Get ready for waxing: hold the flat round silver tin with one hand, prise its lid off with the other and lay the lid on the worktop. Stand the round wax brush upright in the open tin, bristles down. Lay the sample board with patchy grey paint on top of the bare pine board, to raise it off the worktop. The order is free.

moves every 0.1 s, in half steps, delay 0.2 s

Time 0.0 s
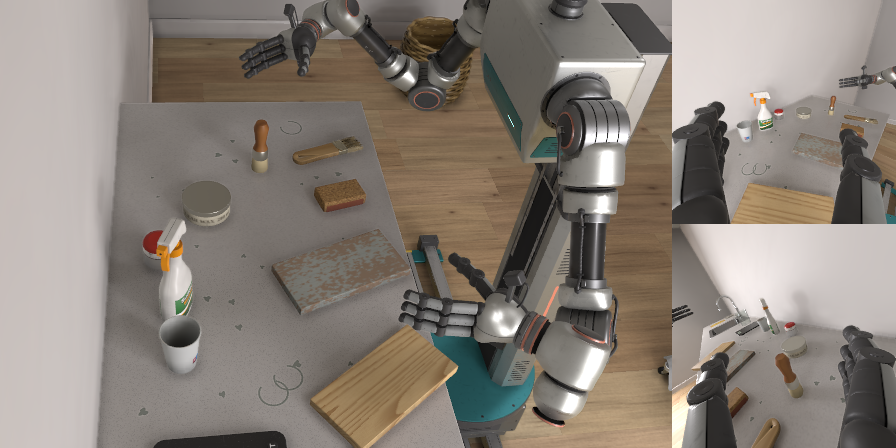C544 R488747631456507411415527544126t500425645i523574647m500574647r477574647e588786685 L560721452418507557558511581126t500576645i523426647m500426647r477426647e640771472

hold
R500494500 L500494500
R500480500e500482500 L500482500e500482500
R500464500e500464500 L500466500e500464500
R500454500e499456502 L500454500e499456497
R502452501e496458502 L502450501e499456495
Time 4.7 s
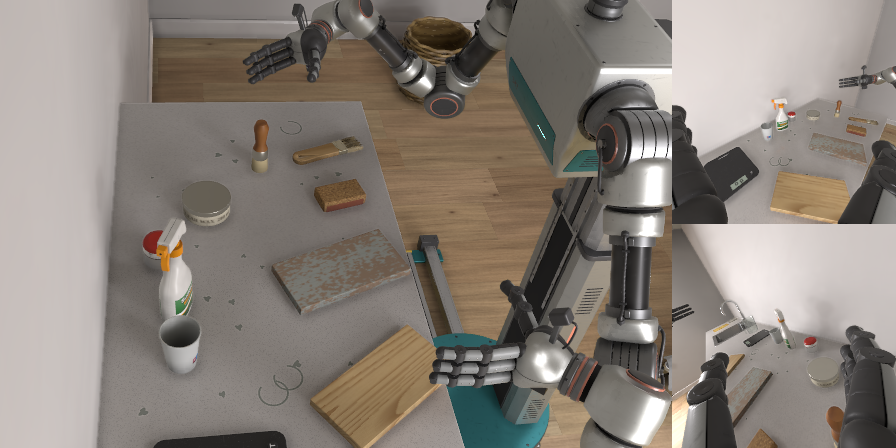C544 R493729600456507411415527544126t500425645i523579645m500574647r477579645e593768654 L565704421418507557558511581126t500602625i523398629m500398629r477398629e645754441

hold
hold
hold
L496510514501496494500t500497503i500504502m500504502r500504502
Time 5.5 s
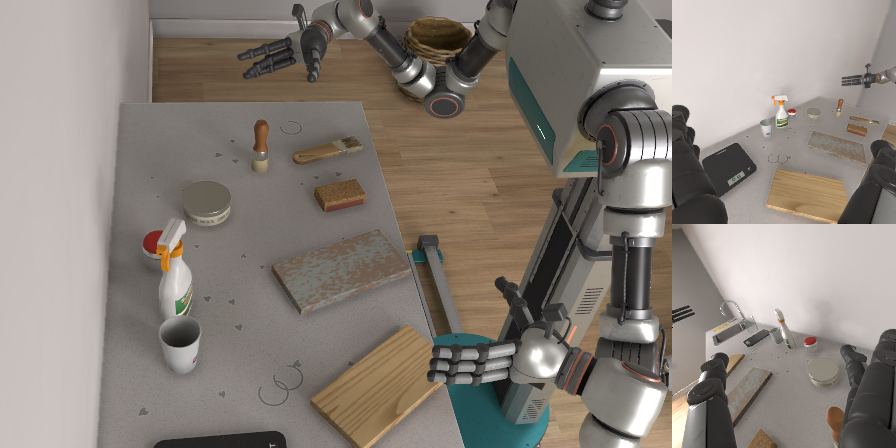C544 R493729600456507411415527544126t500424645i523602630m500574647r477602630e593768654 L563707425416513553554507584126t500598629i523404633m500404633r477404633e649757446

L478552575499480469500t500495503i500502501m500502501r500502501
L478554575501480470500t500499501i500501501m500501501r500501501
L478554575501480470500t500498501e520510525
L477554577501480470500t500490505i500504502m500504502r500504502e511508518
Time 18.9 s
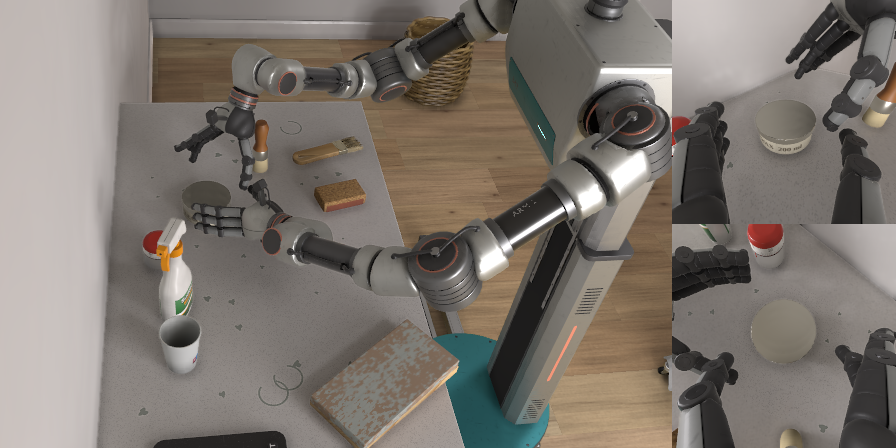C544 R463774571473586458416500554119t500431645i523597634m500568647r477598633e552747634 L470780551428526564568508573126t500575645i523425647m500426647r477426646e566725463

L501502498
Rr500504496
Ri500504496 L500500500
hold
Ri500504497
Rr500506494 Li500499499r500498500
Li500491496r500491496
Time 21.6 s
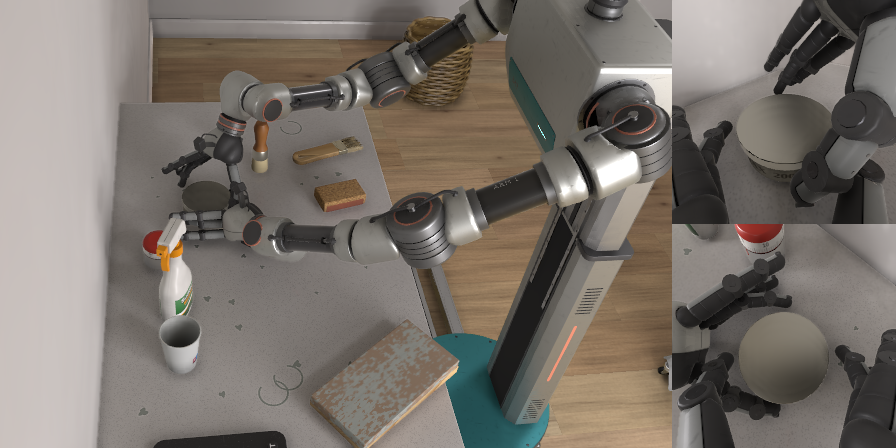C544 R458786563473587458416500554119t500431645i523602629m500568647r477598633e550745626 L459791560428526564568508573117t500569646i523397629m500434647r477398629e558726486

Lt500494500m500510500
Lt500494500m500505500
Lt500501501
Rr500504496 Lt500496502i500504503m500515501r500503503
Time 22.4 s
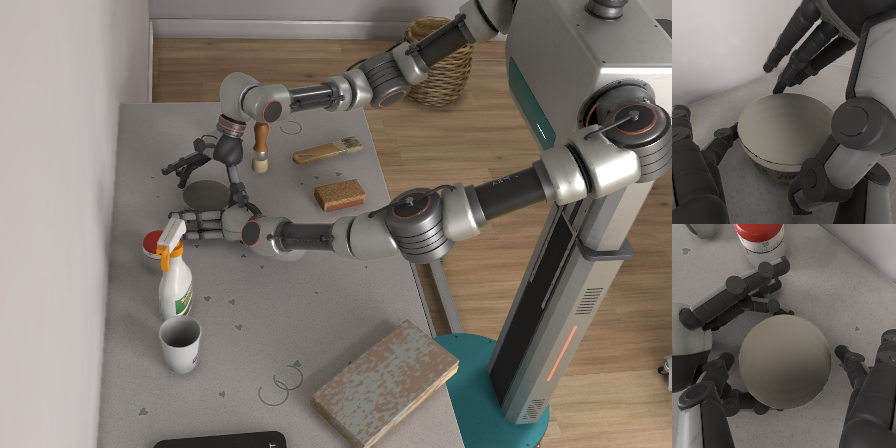C544 R458786563473586458416500554112t500434645i523602629m500564647r477598634e550745625 L459791561428526564568508573093t500561646i523402633m500450647r477402633e558725488

Rt500505500m500502500 Li500507505r500507505
Rt500501502i500499501m500489502r500504497 Li500507504r500507505
Rt500512503i500495504m500472501r500501499 Li500507504m500542492r500505504
Rt500522502i500494505m500455497r500497502 Li500507504r500506504
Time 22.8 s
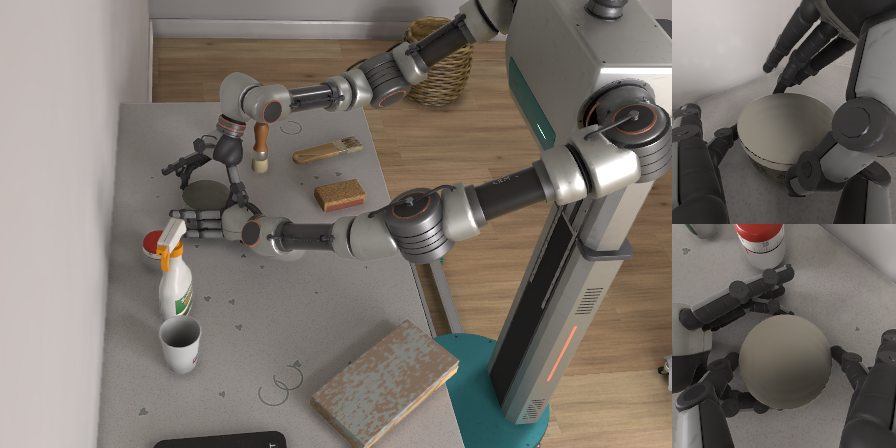C544 R458786563473586458416500554104t500440645i523602629m500561647r477598633e550745625 L459791561428526564568508573092t500560646i523409638m500450647r477409639e558725489

R500500500t500524501i500494505m500458497r500493505 Lt500471499i500507504r500504502
R500496500t500528500i500494505m500457496r500494505 Li500507504r500501500
R501494498i500494505r500493505 L498502499i500506503
R501490498i500493505r500493504
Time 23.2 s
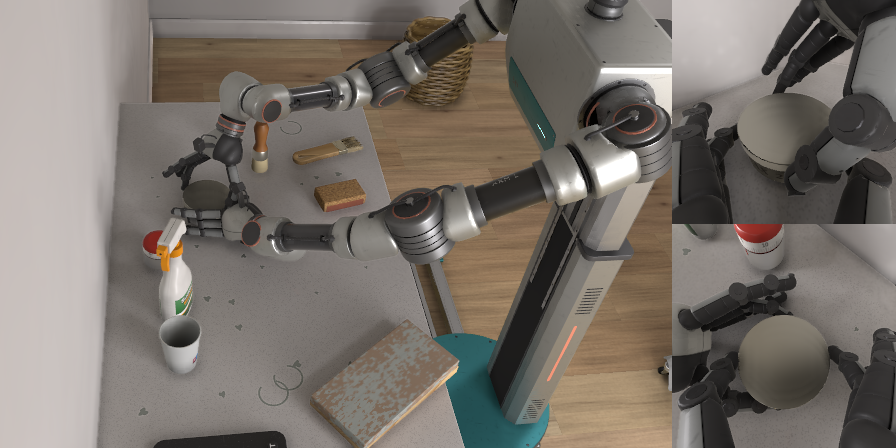C544 R458786563473586458416500554100t500439646i523597634m500557647r477595635e550745625 L459791561428526564568508573092t500560645i523416642m500450647r477416643e558725488

R500488500i500494504m500457495r500494504 L500504500i500503501m500541492
R500486500500500500500r500494504
R500482500i500496502r500493504 L500506500500500500500
R500480500i500496502r500496502
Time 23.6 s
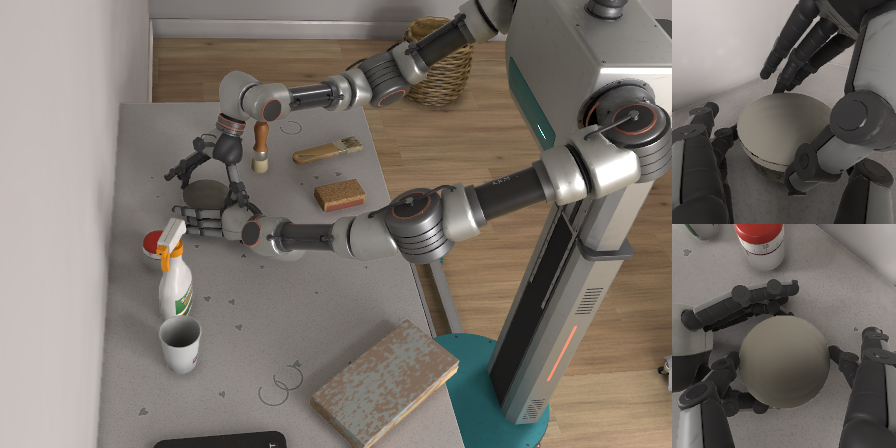C544 R458785563473587458416500554100t500440646i523589640m500557647r477587641e550744625 L459791561428526564568508573092t500560645i523422645m500450647r477417644e558725488

R502480501i500496502
R502486501i500495502r500498501 L500504500
R498482499
R498480499i500495502r500497501 L500502500
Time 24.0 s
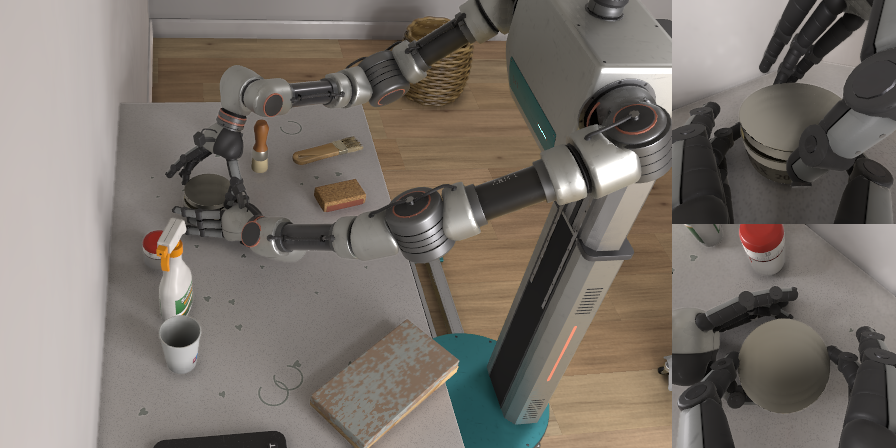C544 R458781563473587458416500554098t500440646i523584642m500556647r477583643e549744626 L459792561428526564568508573092t500560645i523422645m500450647r477417644e558726489

R500482500i500496502 L500500500
R498488499
Rr500498501
R500500500
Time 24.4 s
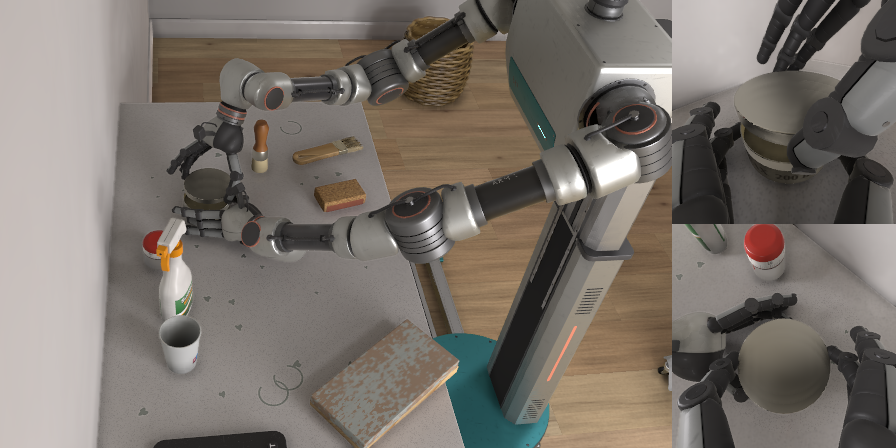C544 R458778563473587458416500554098t500440646i523579645m500556647r477580644e548743626 L459792560428526564568508573092t500560645i523422645m500450647r477417644e558725489

hold
R499500506500502500500t500524501m500462497 Lt500480501m500528497r500494496
R493496524503506499500t500522501m500465498 Lt500495500m500507500r500499499
R487494546505510499500t500520501m500467498 Lt500501500m500499500r500499500
R481496570507518500500t500520501m500468499 Lt500502500m500499500
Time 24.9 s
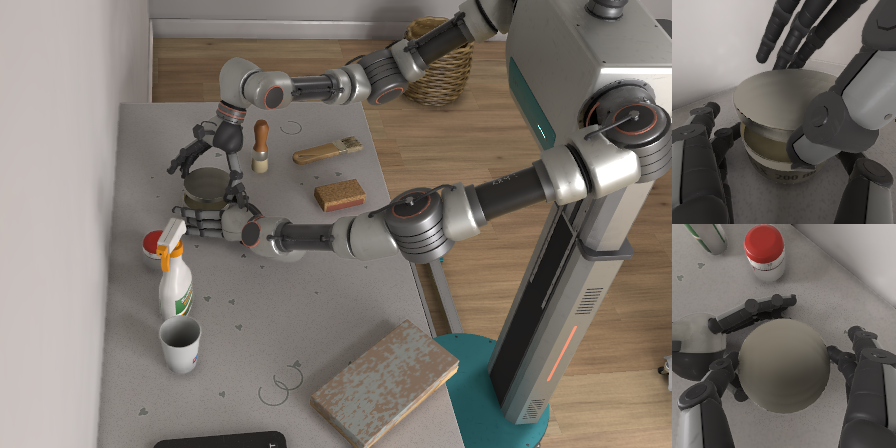C544 R457778564472587459417500555098t500440646i523578645m500556647r477578645e548743627 L459792560428526564568508573093t500560645i523422645m500449647r477417644e558725489

R477502588510522499500t500519501m500469499 Lt500502500m500499500r500499499
R476508597511524497500m500470499 Lt500503500m500499500r500502501
R476516594510524499500t500518501 Lt500508500i500490495m500489500r500495497
R480532579508518498500 Lt500509501i500483491m500483500r500487491
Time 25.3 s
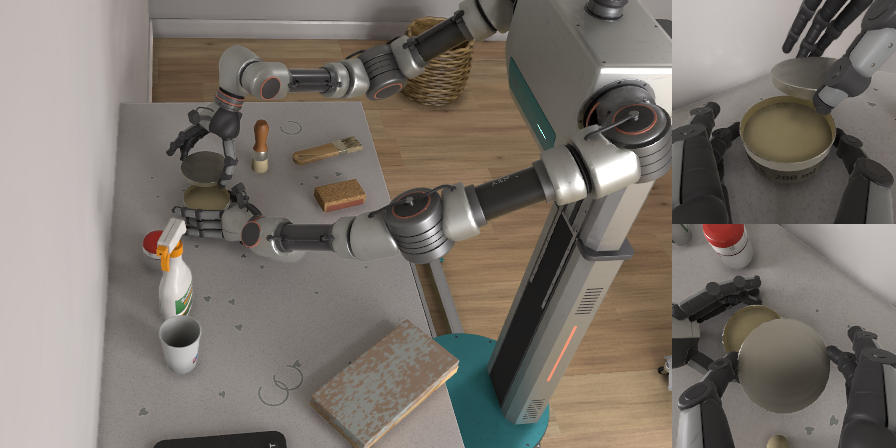C544 R453777581468589468425497566098t500440646i523578645m500556647r477578645e548743633 L459792561428526564568508573098t500562644i523422645m500447647r477417644e558725489

R485546558505512499500m500471499 Li500484490m500487500r500485489
R491554536t500519501 Lt500502500i500487491r500486489
R494552518502502501500e505506507 Lt500498500i500491493r500490492
R499538506 Lt500498500i500491492m500501500
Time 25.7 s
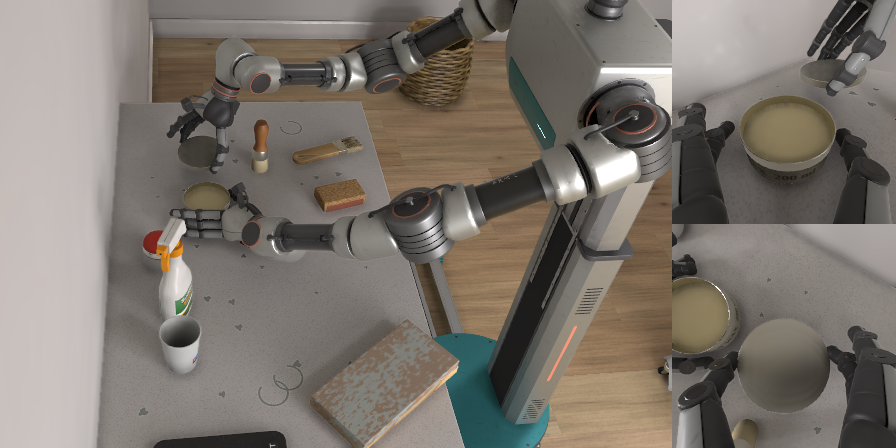C544 R449785597466591476434495575098t500440646i523578645m500556647r477578645e549744637 L459792561428526564568508573122t500571645i523406636m500432647r477406636e558725489

R500522500t500512501m500481500
R501512498t500503500m500496500 Li500496496r500498499
Rt500499500m500501500 Li500496496
Rt500498500m500501500
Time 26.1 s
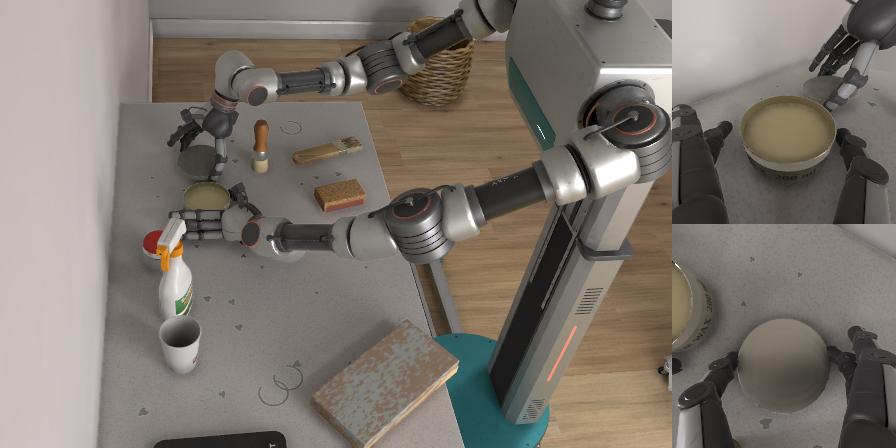C544 R448792598466591477434494575098t500440645i523578645m500556647r477578645e550744637 L459792561428526564568508573119t500569645i523401633m500432647r477398630e558726489

Rt500497501m500501501 Li500496496
Rt500496501m500501501
Rt500491501i500507497m500508501r500507496 Lr500498498
Rt500488500i500514492m500508500r500514492
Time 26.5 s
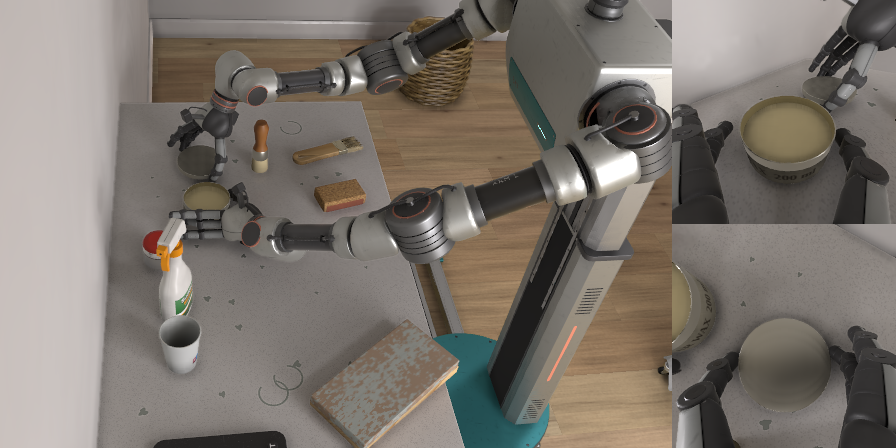C544 R448792599466591476434495575103t500439645i523578645m500560647r477578645e550744637 L459792561428526564568508573119t500569645i523402633m500433647r477399631e558726489

Rt500487498i500514492r500519488 Li500496496
Rt500490497i500513491r500516490
Rt500493497i500512491r500512491
R501498498i500510492r500507494 L504496498
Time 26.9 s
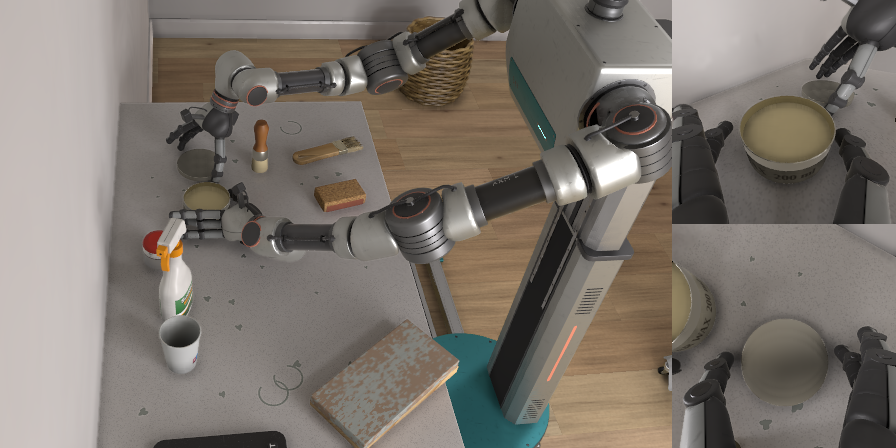C544 R449793599466591476434495575121t500429646i523589640m500567647r477589639e550744637 L459792561428526564568508573119t500569645i523402633m500433647r477399631e558726489

R501478498r500503497 L513488489i500496496
R504454500t500504501i500504497m500498499r500504497 L526478476
R515430502499502502500t500513502m500492500 L540464463498500499500
R526416503499506502500t500515502m500489500 L550454453496500495500
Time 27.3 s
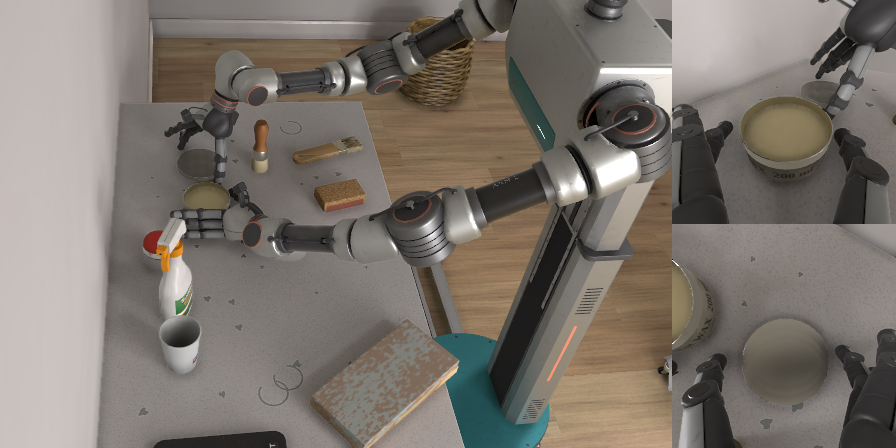C544 R449791598466591477434494575126t500422643i523600631m500568647r477598633e550744637 L460791560428526564568509573119t500569645i523403634m500433647r477399631e558725485

R534410508497508501500t500513501m500489500 L553448452492500486500i500496497
R541408510495508501500t500510500m500489500 L553448457487500479500
R541408510495506501500t500507500m500489500e507502525 L543456465483498474500
R542410511496508502500t500506500m500489500e501498522 L535464472482498471500i500496496
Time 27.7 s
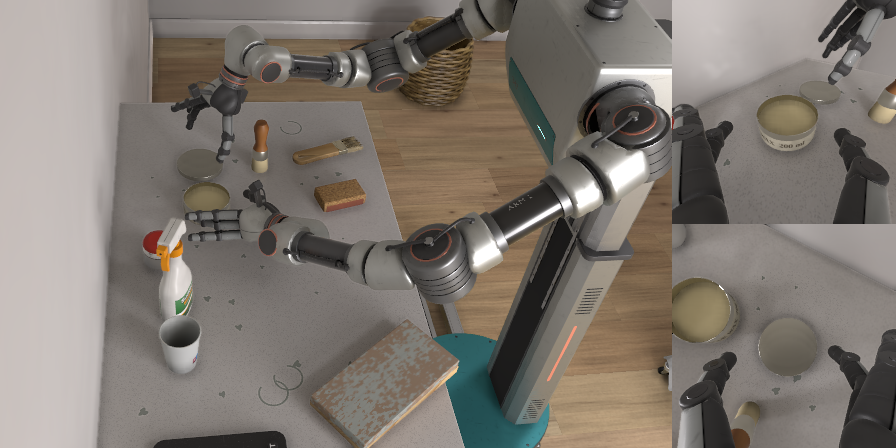C544 R455771600463590477438494578102t500437645i523603629m500556647r477602629e552746643 L472780549429534562568507573119t500569645i523402634m500433647r477399631e564719458

R546412513496508502500t500507500m500489500 L531468474483498469500
R557422514495510501500t500508499m500489499 L531470474482498471500i500496497
R573442517495512501500t500509499m500495499 L528474475483498474500e479390504
R587468518494512503500t500509500m500495500 L523476476483498477500e489422503
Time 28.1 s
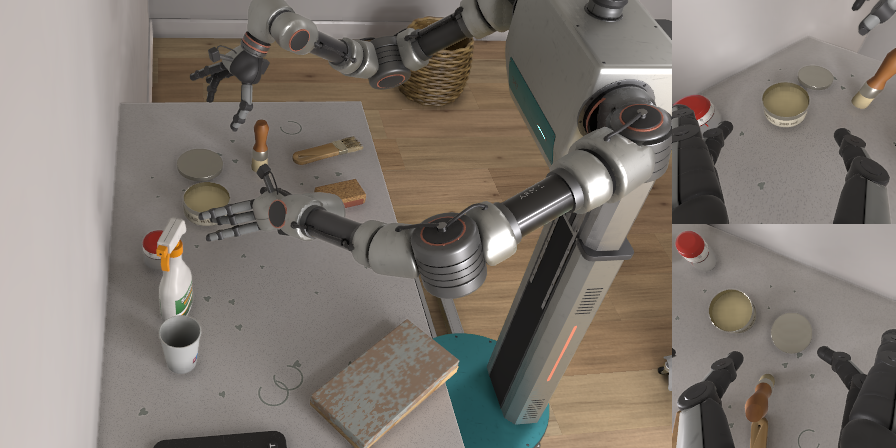C544 R463753601460588476442495581085t500443646i523602629m500545647r477603629e553746646 L479773543436553556567503574119t500569645i523401632m500433647r477399631e562703453

R590506520494510503500t500509500m500496501 L516482484489498482500e496456500
R582536517495510501500t500510500m500497500 L511490493493500489500e499482497
R564544514496508500500t500510500m500498500 L504496498
R545542510496506500500t500499500m500496500
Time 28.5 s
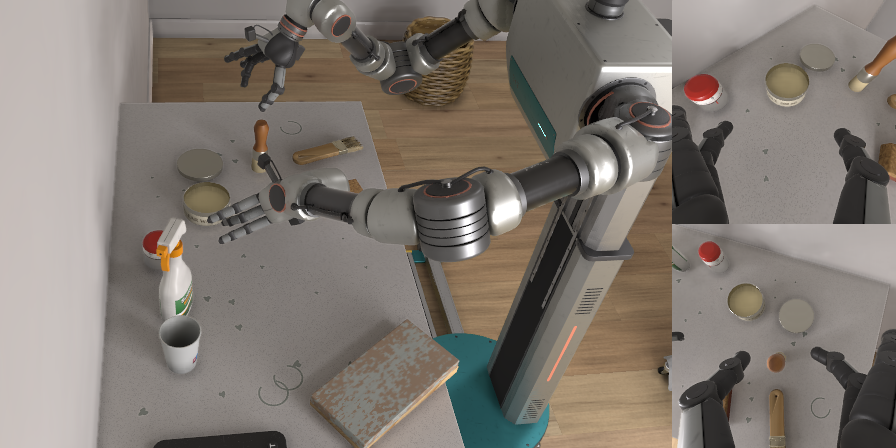C544 R483747606454585476450498587066t500453645i523602629m500537647r477603629e567757651 L485768538446569548566500575119t500569645i523397629m500433647r477399631e559686452

R531532506t500500499m500499500e546514513
R520520505t500503500 L501500498
R512512503t500508499i500498502m500492498r500498502
R506508501500502500500t500501500i500499501m500501500r500499501
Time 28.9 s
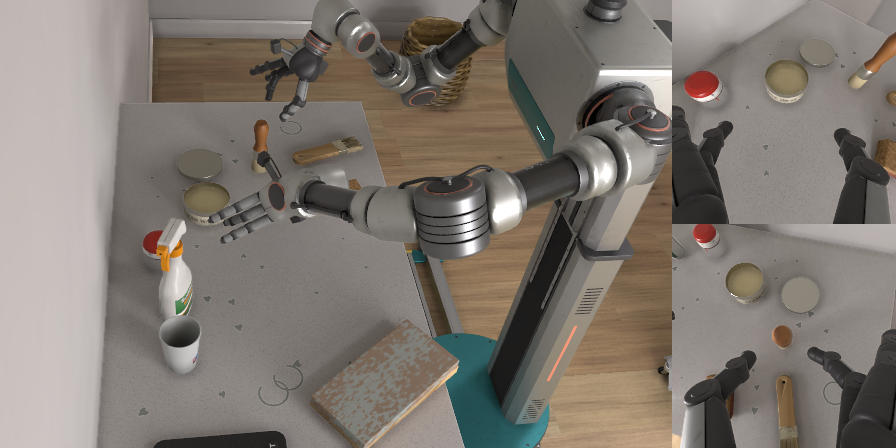C544 R493755608453585475454500589060t500457645i523602629m500535647r477603629e577761654 L485767538447571547566500575119t500569645i523397629m500433647r477399631e559685452

Rt500503500i500500499r500500499
Ri500501499r500501499
Rt500501500i500502498
Rr500502498
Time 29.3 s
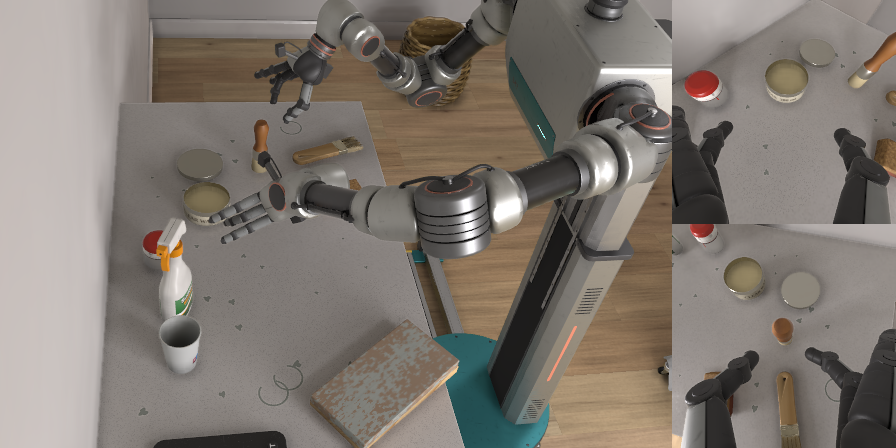C544 R494756608452585476455500589055t500461645i523601630m500533646r477602630e578762654 L485767538447571547566500575119t500569645i523397629m500433647r477399631e559685452

R497504498t500503500i500502498m500498500
R490512494m500494499
R481522489t500501500m500499500
R471532486t500503500m500496500
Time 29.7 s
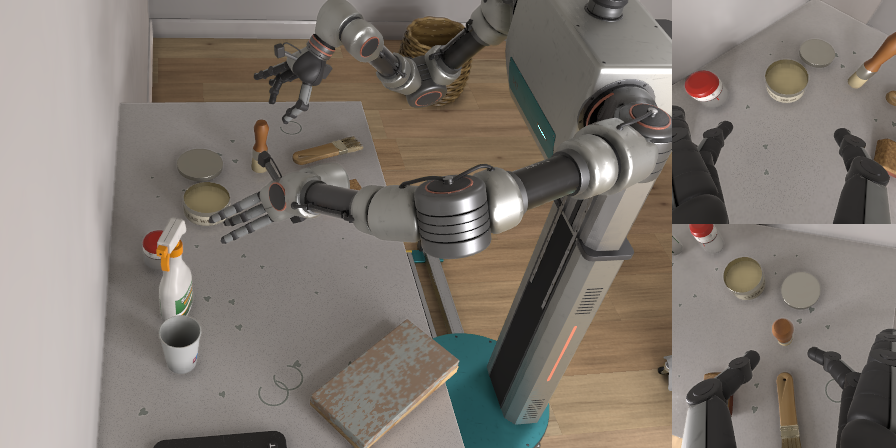C544 R493757608453585476454500589053t500463645i523600631m500534646r477600632e578762654 L485767538447571547566500575119t500569645i523397629m500433647r477399631e559685452

R468536484t500502500i500504496m500501500r500504496
R472532484
R479528488m500501500
R485522494
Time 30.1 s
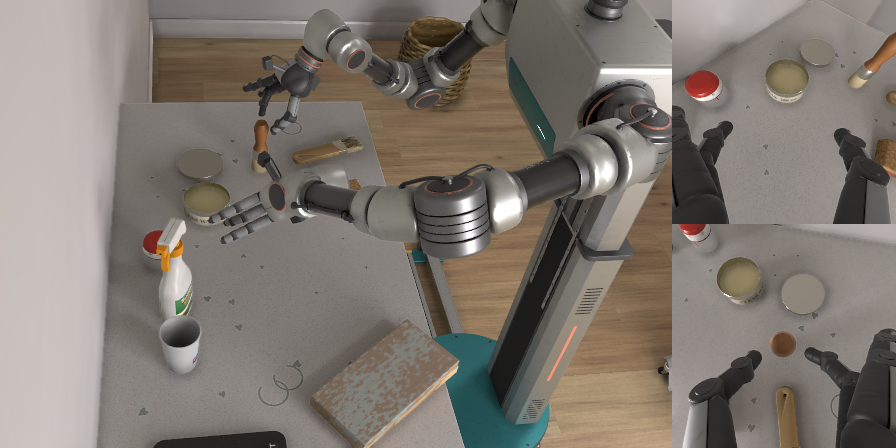C544 R486765604453585476454500589049t500465645i523600632m500532646r477600632e577762651 L485767537447571547566500575119t500569645i523397629m500433647r477399631e559685452

R490516497
R497510498
hold
hold
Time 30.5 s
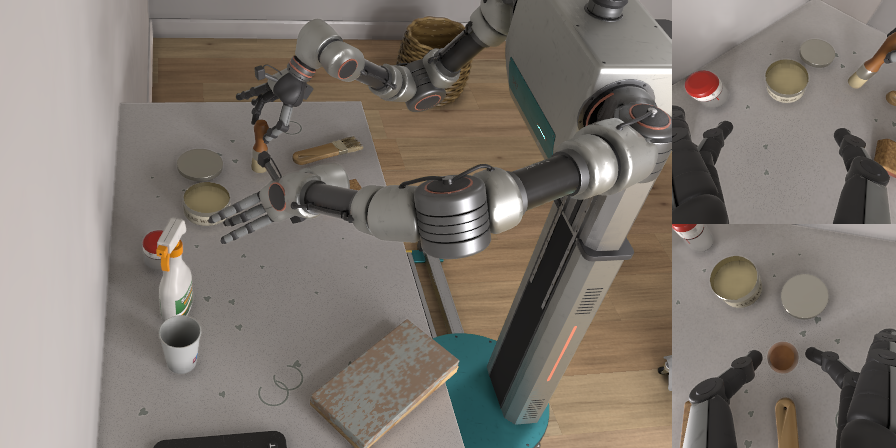C544 R484768603453585476454500589050t500465645i523600632m500533646r477600632e577763650 L485767538447571547566500575119t500569645i523397629m500433647r477399631e559685452

Rt500501500i500503498m500499500r500503498
Rt500507500m500494500
Rt500512500m500488500
Rt500512500m500488500
Rt500512500m500488500
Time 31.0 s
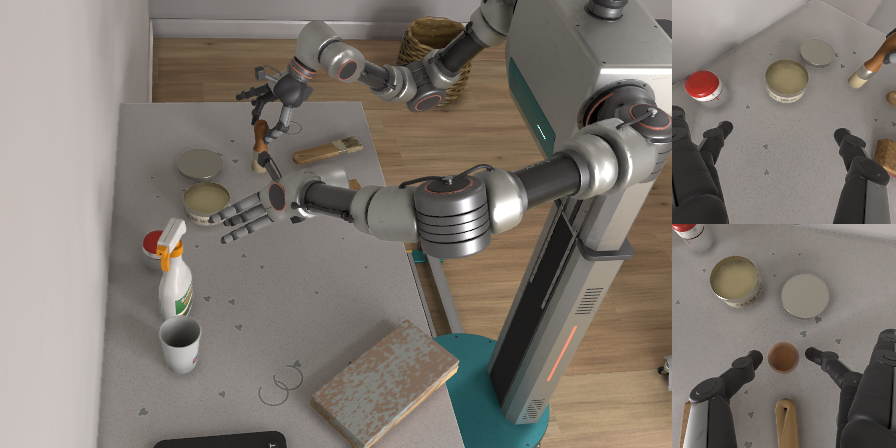C544 R484769603453585476455500589045t500468645i523602630m500530646r477602630e577763650 L485767538447571547566500575119t500569645i523397629m500433647r477399631e559685452

Rt500503499m500497499
Rt500507497i500496503m500489496r500496503
Rt500512495i500494505m500481492r500494505
Rt500514495i500494505m500478491r500494505
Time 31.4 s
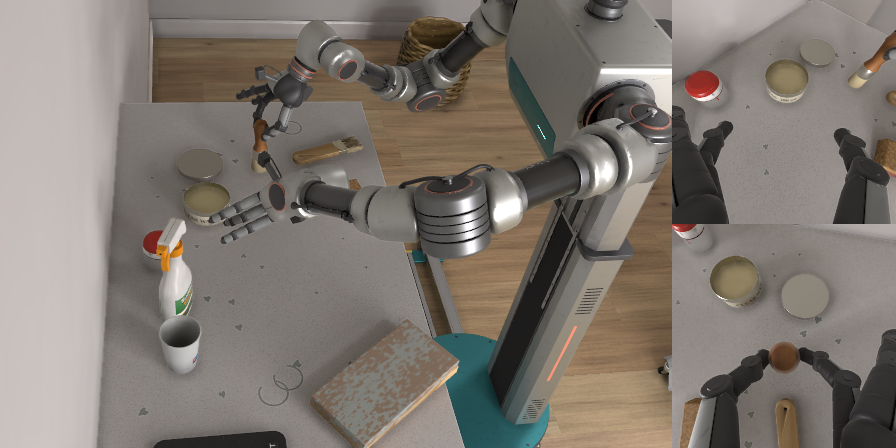C544 R484768603453585476455500589029t500476645i523602629m500523647r477602629e577763650 L485767537447571547566500575119t500569645i523397629m500433647r477399631e559685452

R498488499t500515495i500494505m500478492r500494505
R500472500i500494505r500494505
R500454500i500493505r500493505
R500440500i500493504r500493504
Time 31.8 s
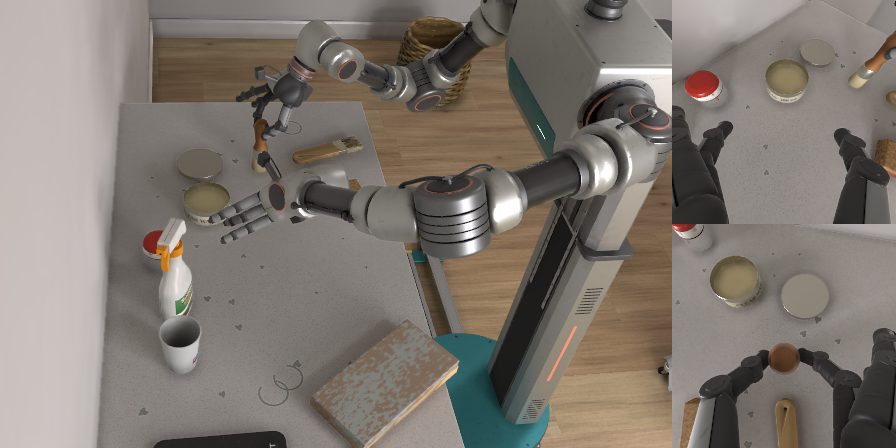C544 R484767603453585476455500589027t500477644i523596635m500521646r477595635e576762650 L485767538447571547566500575119t500569645i523397629m500433647r477399631e559685452

R500446500i500493504r500493504
R500462500i500493504r500493504e478486501
R500480500i500493504r500493504
R500492500i500493504r500493504
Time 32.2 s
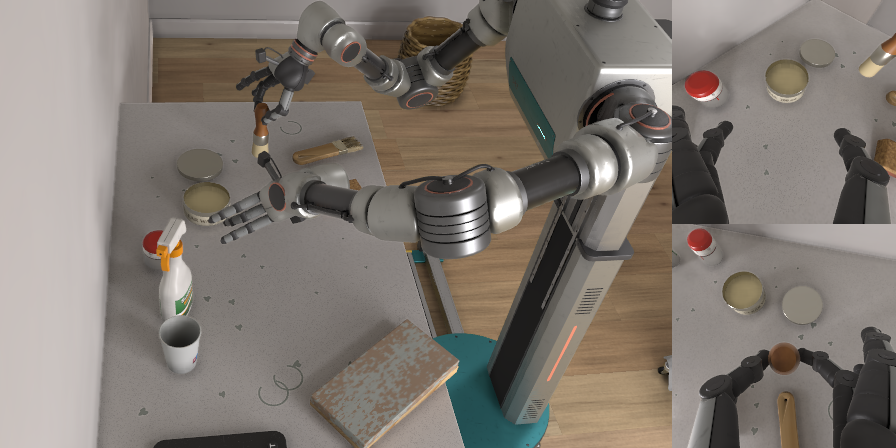C544 R484757603452585476455500589027t500477644i523588640m500521646r477588640e571760648 L485767537447571547566500575119t500569645i523397629m500433647r477399631e559685452

hold
hold
R488500484
R477500464
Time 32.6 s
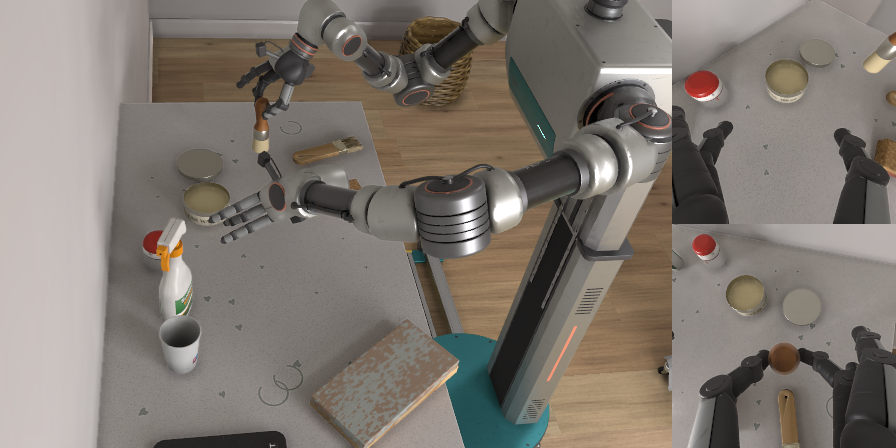C544 R484754603453585476455500589027t500477644i523580644m500521646r477580644e569759649 L485767538447571547566500575119t500569645i523397629m500433647r477399631e559685452

R463498444
R452498426
R447496416
R446496413 L500500500
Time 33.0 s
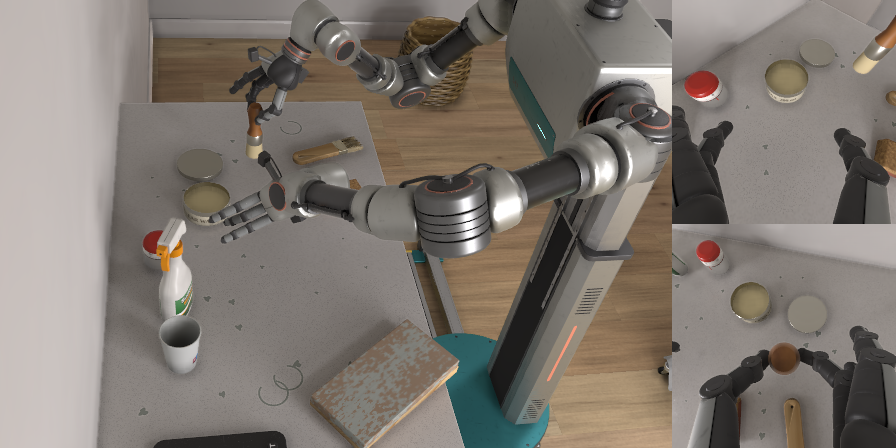C544 R478754594453585476454500589027t500477644i523580645m500521646r477580645e562755640 L485767538447571547566500575119t500569645i523397629m500433647r477399631e559685452

R446496413
R447498416e460462442
R450504423e466464450
R457512434
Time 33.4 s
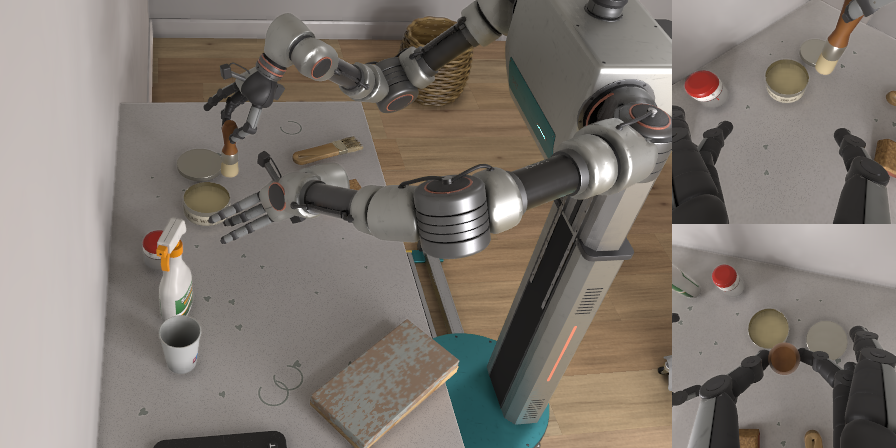C544 R466753575453585476454500589027t500477644i523580645m500521646r477580645e553748626 L485767538447571547566500575119t500569645i523397629m500433647r477399631e559685453

R475528460
R491540483
R499534497
R501522503
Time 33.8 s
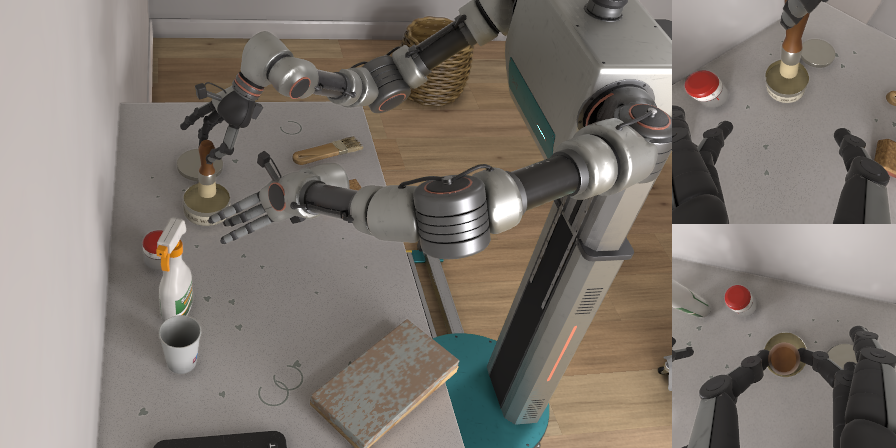C544 R458758563453585476455500589027t500477644i523580645m500521646r477580645e550745619 L485768537447571547566500575119t500569645i523397629m500433647r477399631e559685452

hold
R500502500
hold
hold
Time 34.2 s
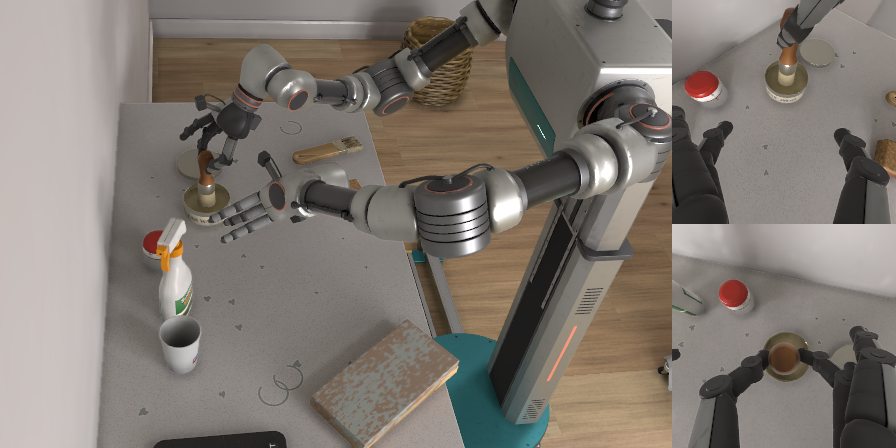C544 R458762563453585476454500589027t500477644i523580645m500521646r477580645e551746619 L485767538447571547566500575119t500569645i523397629m500433647r477399631e559685452

Rt500511497i500499500m500483495r500499500
R500498500t500504499m500494499
Rt500499500i500501500m500501500r500501500
Rt500499500i500501500r500501500
Rt500498500m500501500
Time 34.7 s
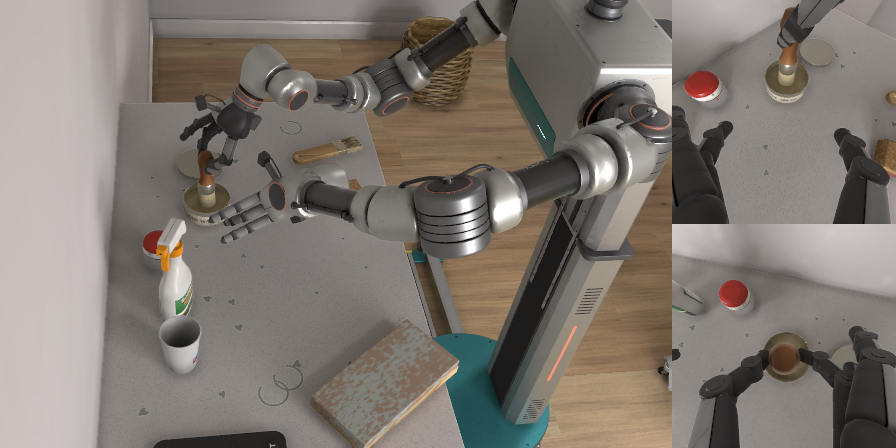C544 R458761563453585476455500589028t500477645i523579645m500522647r477579645e551746619 L485767538447571547566500575119t500569645i523397629m500433647r477399631e559685452

Rt500497500m500502500
Rt500494500i500504498m500505500r500504498
R502498501t500488500i500512493m500512500r500512493
R509484505t500484500i500513492m500516500r500513492
R517470510t500485500i500512492m500515500r500512492
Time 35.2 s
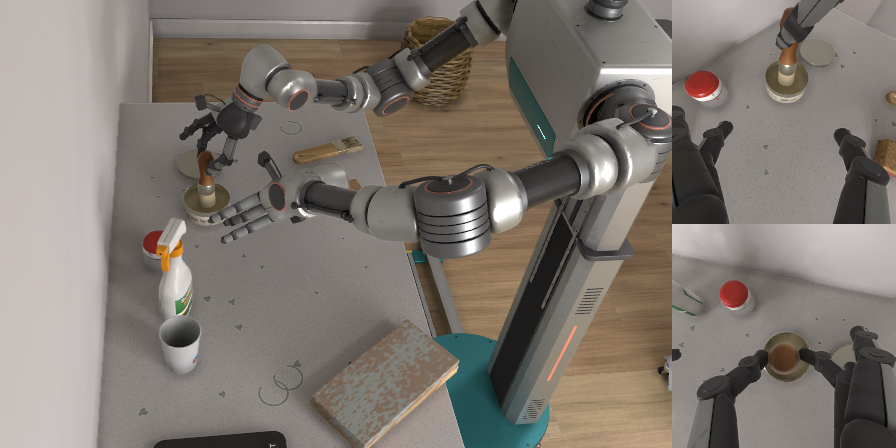C544 R458761563453585476454500589036t500472645i523582644m500526647r477582644e551746619 L485767538447571547566500575119t500569645i523397629m500433647r477399631e559685452

R529460514i500511492r500511492
R536452518i500510492r500510492
R548448525e505508519
R561446531i500504496r500504496e509510524
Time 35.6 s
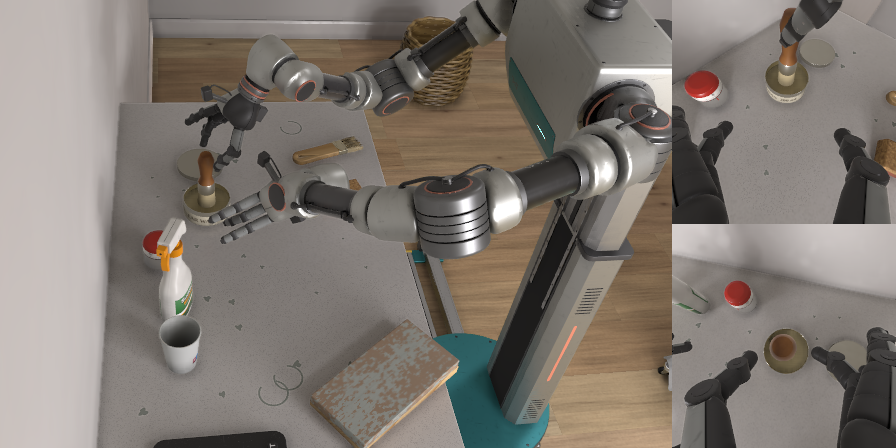C544 R463754565452584476455500589066t500458645i523597634m500542647r477597634e552747621 L485767538447571547567500575119t500569645i523397629m500433647r477399631e559685452

R563448534
R560452532
R546466524i500501499r500501499
R529478514
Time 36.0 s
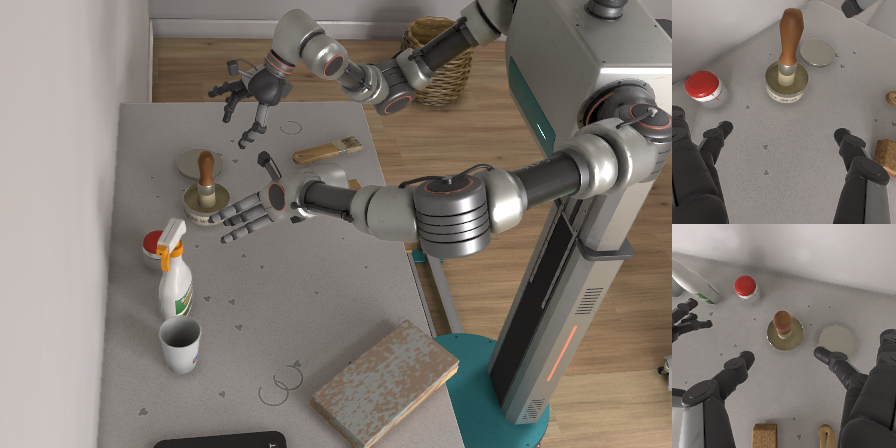C544 R476742572452584476455500589069t500456645i523602630m500543647r477602630e555750625 L485767538447571547567500575119t500569645i523397629m500433647r477399631e559685453

R515490506
hold
R500500500
hold
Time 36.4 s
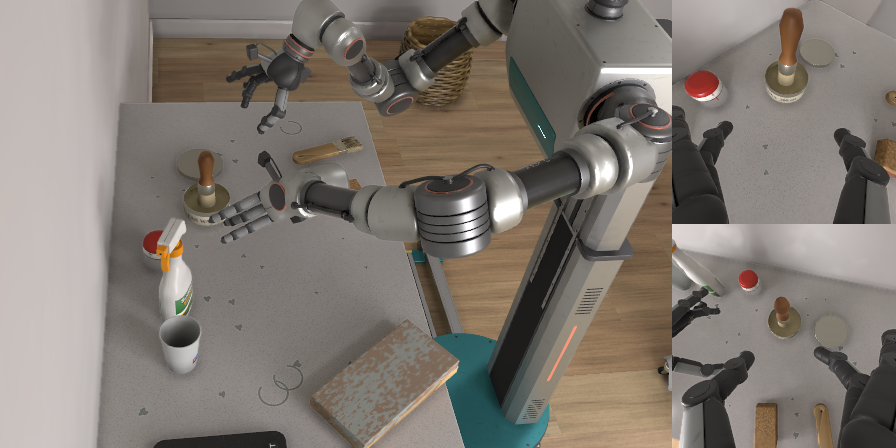C544 R481738575452584476455500589069t500456645i523602629m500543647r477602629e555750626 L485767538447571547566500575119t500569645i523397629m500433647r477399631e559685452

hold
hold
hold
hold
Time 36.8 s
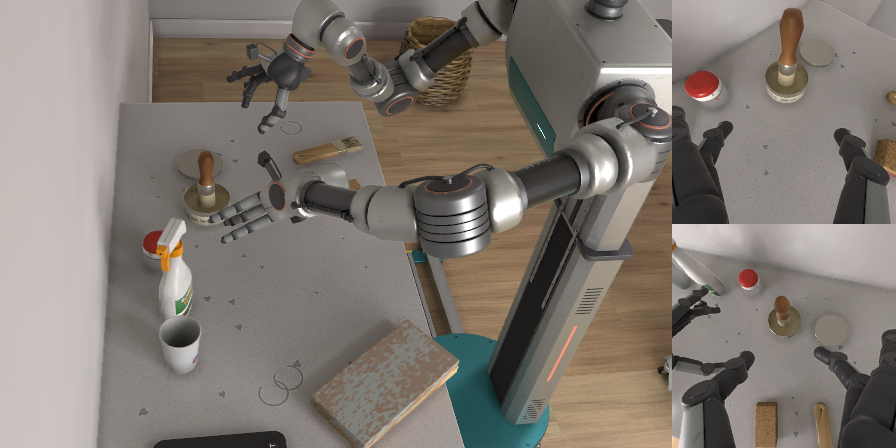C544 R481738575453585476455500589069t500456645i523602629m500543647r477602629e555750626 L485767538447571547566500575119t500569645i523397629m500433647r477399631e559685453

hold
hold
hold
hold
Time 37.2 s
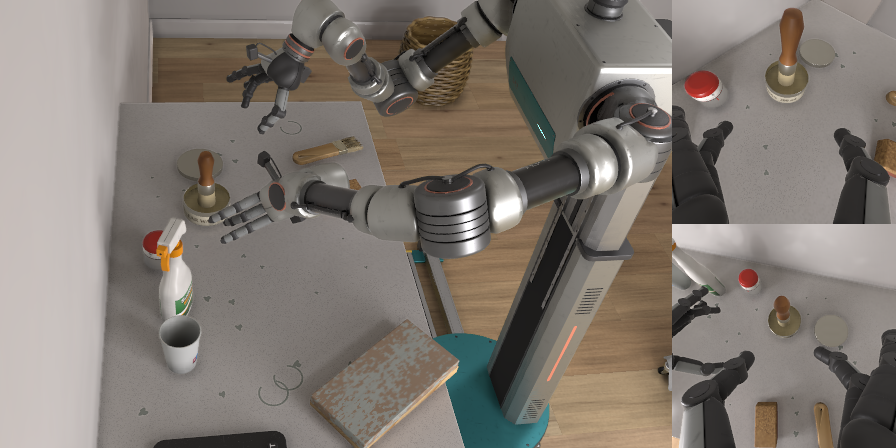C544 R481738575453585476455500589069t500456645i523602629m500543647r477602629e555750626 L485767538447571547566500575119t500569645i523397629m500433647r477399631e559685453

done
